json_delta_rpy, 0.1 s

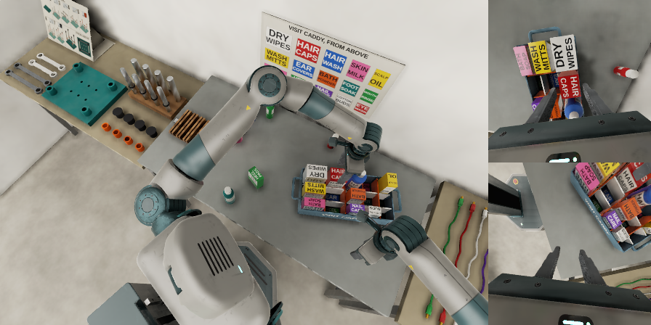R 444 -241 1002, 0 0 -100, 99 -14 0, 49. L 641 -26 951, 0 0 -100, 78 63 0, 67. Base. Camera 116 -85 1890, 27 33 -90, 73 -68 -3

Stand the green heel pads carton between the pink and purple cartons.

{"right": {"position": {"x": -0.5, "y": 10.5, "z": -1.5}}, "left": {"position": {"x": -2.5, "y": 8.4, "z": 15.5}, "rotation": {"roll": -0.4, "pitch": -0.4, "yaw": 0.0}}}
